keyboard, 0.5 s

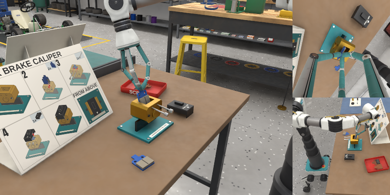R -13 375 840, 28 94 -20, 75 -34 -57, 0, tips 0 -6 198, 4 5 198, -3 5 198. Base. Camera 527, 1 44 90, 100 -2 0

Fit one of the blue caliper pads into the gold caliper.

> d15 r5 s11 i17 j22 z39
